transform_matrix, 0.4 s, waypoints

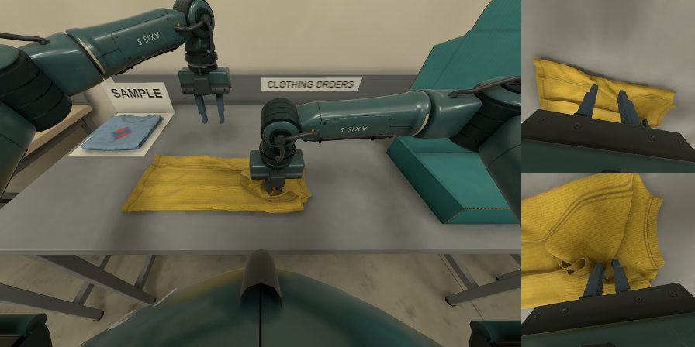R 416 -35 25, 19 -2 -98, 1 -100 2, 18. L 570 130 136, -3 0 -100, 1 -100 0, 36. Base. Head 0 45. Camera 110 0 380, 71 0 -71, 0 -100 0
right matrix: 0.982 0.010 0.188 0.416 0.013 -1.000 -0.016 -0.035 0.187 0.018 -0.982 0.025; gripper: 0.018
left matrix: 0.999 0.006 -0.033 0.570 0.006 -1.000 -0.001 0.130 -0.033 0.001 -0.999 0.136; gripper: 0.036
base: 0.000 0.000 0.000
head: -0.001 0.787

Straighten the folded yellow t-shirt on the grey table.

right matrix: 0.982 0.011 0.187 0.416 0.014 -1.000 -0.016 -0.035 0.187 0.018 -0.982 0.027; gripper: 0.022
left matrix: 0.999 0.006 -0.032 0.570 0.005 -1.000 -0.003 0.130 -0.032 0.003 -0.999 0.136
